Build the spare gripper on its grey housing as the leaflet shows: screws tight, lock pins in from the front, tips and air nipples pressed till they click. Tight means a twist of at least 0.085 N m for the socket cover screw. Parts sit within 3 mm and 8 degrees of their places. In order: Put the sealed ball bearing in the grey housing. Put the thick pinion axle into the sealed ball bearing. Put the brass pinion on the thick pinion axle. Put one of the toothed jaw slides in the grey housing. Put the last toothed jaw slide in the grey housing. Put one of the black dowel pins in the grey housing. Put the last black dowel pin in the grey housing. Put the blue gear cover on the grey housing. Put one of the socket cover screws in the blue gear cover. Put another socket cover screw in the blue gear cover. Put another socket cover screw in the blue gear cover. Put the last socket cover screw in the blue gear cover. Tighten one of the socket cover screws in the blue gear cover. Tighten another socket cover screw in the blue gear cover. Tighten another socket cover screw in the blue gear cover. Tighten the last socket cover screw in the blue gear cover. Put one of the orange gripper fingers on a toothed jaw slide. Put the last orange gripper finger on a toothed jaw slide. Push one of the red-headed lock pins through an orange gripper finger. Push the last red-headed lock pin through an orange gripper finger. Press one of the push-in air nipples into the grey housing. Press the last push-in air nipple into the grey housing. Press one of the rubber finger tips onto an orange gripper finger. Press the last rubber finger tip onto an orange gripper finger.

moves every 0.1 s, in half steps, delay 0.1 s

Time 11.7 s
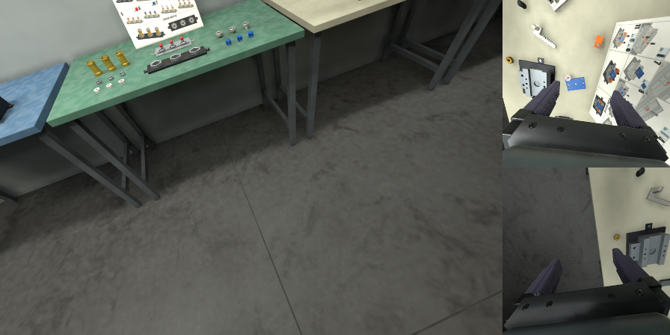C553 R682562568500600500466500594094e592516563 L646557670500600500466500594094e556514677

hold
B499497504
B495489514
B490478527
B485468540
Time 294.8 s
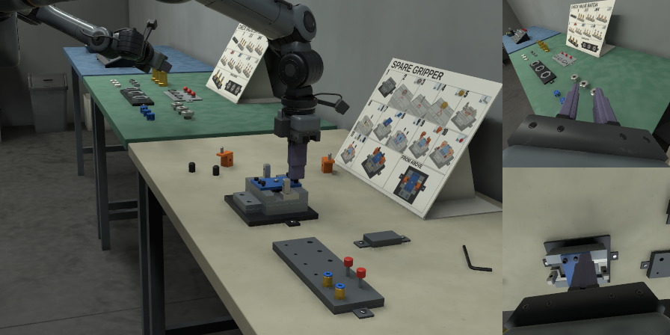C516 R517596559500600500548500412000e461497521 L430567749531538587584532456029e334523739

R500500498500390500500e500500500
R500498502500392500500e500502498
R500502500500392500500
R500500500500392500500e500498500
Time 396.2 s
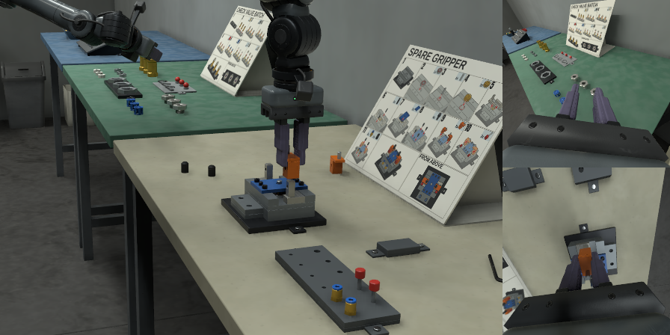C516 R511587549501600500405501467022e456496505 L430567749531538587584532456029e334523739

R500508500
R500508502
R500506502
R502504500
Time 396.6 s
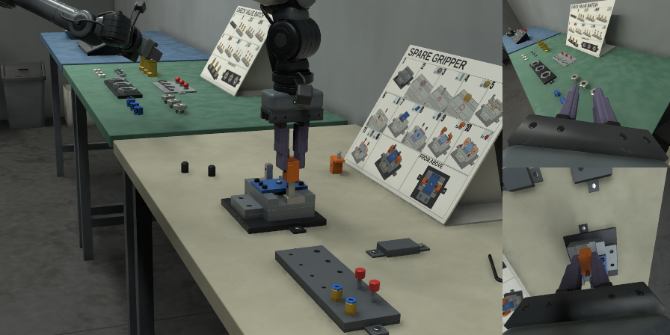C516 R511588549500600500405500467022e456497506 L430567749531538587584532456029e334523739

R502506498
R500506500
R500504500
R500502500
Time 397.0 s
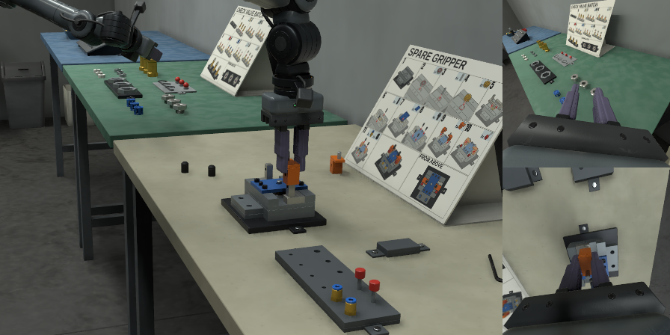C516 R511589549500600500405501467022e456497506 L430567749531538587584532456029e334523739

R500502500
hold
hold
hold
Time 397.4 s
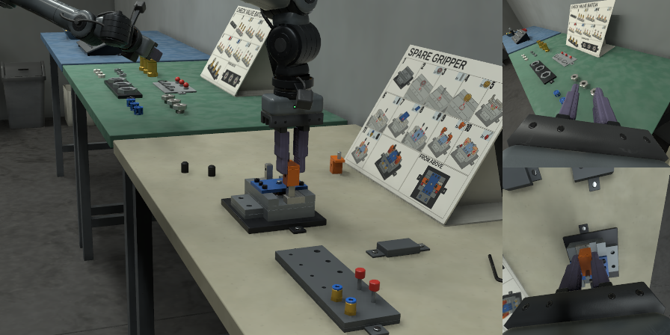C516 R511590549501600500405501467022e456497506 L430567749531538587584532456029e334523739

R500508500
R500514500
R500518500
R500518500
R500516500
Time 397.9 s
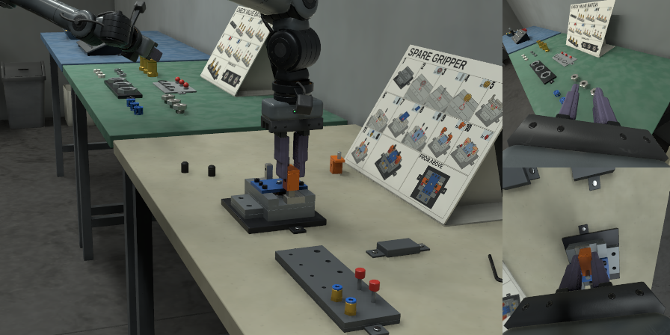C516 R511593549500600500405500467022e457499506 L430567749531538587584532456029e334523739

R500514500
hold
hold
R500502500500500500510
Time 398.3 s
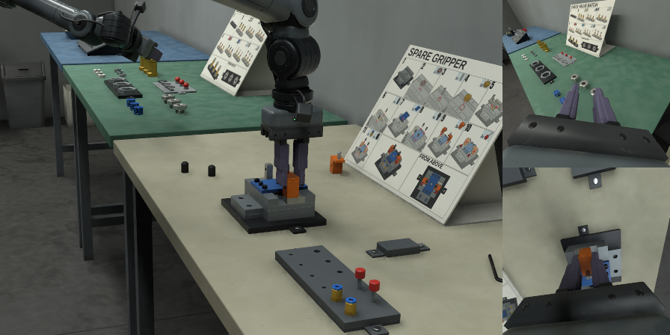C516 R511595549501600500405501467022e457500507 L430567749531538587584532456029e334523739

R500502500500500500508
hold
hold
hold
hold
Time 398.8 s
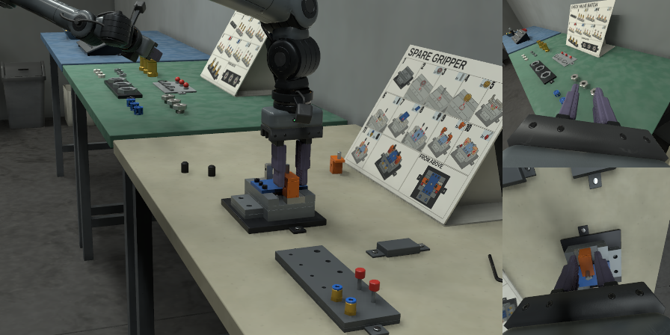C516 R511596549501600500405501467032e457500507 L430567749531538587584532456029e334523739

hold
hold
R500484500500500500522
R500468502
R504450510498494498500
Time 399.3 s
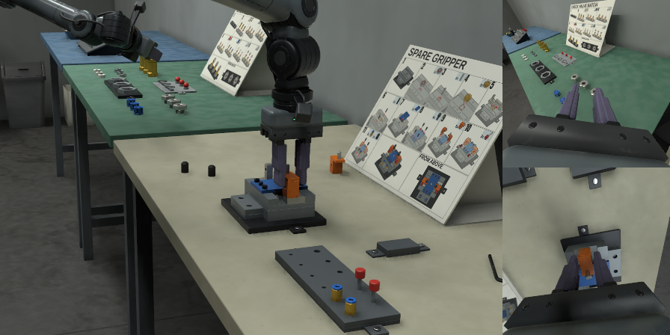C516 R511594549501600500405501467030e457500506 L430567749531538587584532456029e334523739

R508440522496486498500e504462522
R521446548490470496500
R533460572484452492500
R537476590482446488500
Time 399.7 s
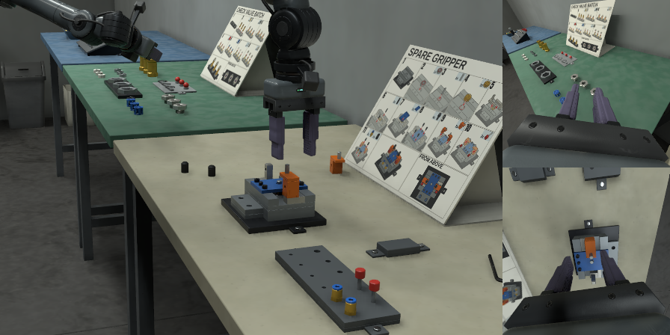C516 R514583554503600497410501456052e458493512 L430567749531538587584532456029e334523739

R539484594482446486500
R539492594484446486500
R541496596488446484500
R541502596490448482500
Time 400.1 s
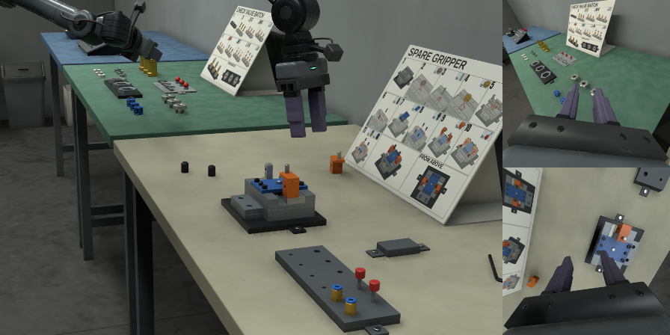C516 R522579574516598487436500423052e462489534 L430567749531538587584532456029e334523739

R541506598492450482500
R541512598492450482500
R541516598494450482500e491514570
R541522598498452482500
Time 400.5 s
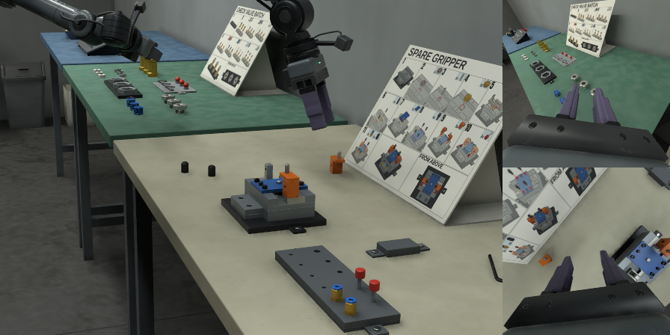C516 R531580596532594490470500405052e461491552 L430567749531538587584532456029e334523739

R539530594500454482500e495542548
R533536582500460482500
R527540570502466486500
R521542554502478490500
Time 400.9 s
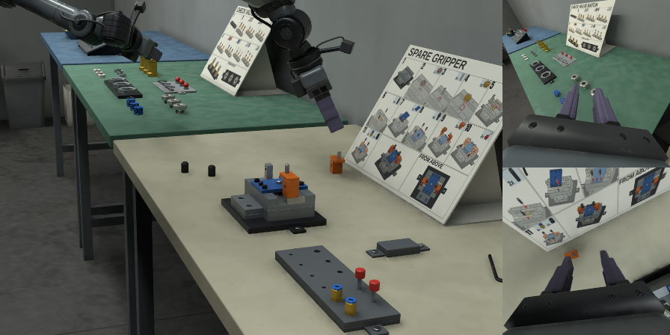C516 R539586616546589502504500400052e459499564 L430567749531538587584532456029e334523739

R516542536502488494500e488552530
R510534520e490546520
R506524508e492528516
R502512504
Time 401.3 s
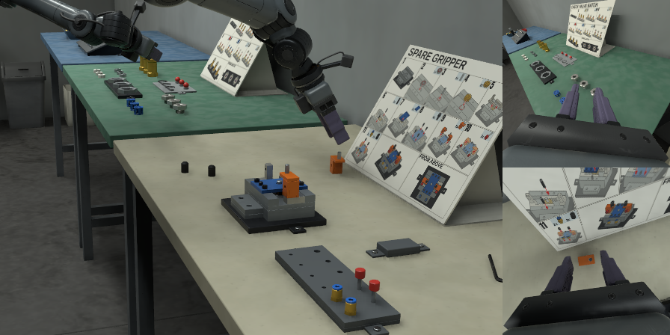C516 R543594625549587508516500401052e457509572 L430567749531538587584532456029e334523739

R500506502
hold
R502502498
hold
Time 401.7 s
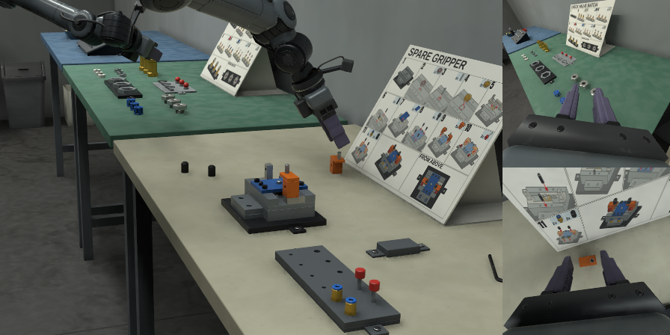C516 R543596626549587508516500401052e456511573 L430567749531538587584532456029e334523739

hold
R500510502
R500520502
R498528502500498500500
